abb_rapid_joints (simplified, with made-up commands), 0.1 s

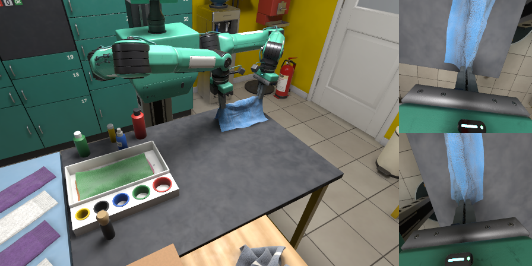R joints 112 -3 -98 109 -75 67 19, 352 171 107, 0 14 -99, 100 -1 0, 3. L joints 117 91 -106 137 -78 91 -44, 355 374 104, 1 -14 -99, -100 0 -1, 2. Torso joints 503. Base. Camera 1124 -344 667, -70 37 -61, 46 89 1
T_ROB_R: MoveAbsJ [111.9,-3.3,-98.5,108.8,-74.7,66.8,19.2], v10, fine, tool0;
T_ROB_R: g_MoveTo 2.7;
T_ROB_L: MoveAbsJ [116.6,91.4,-106.2,137.0,-78.1,91.3,-43.7], v10, fine, tool0;
T_ROB_L: g_MoveTo 2.1;
Set_torso [502.6];
Set_base [0.0,0.0,0.0];

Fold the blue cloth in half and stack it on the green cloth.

T_ROB_R: MoveAbsJ [113.8,-1.5,-95.3,108.3,-71.4,69.9,17.4], v200, fine, tool0;
T_ROB_R: g_MoveTo 5.0;
T_ROB_L: MoveAbsJ [118.8,88.9,-102.1,135.7,-73.0,94.9,-41.5], v200, fine, tool0;
T_ROB_L: g_MoveTo 0.0;
Set_base [0.0,0.1,0.0];
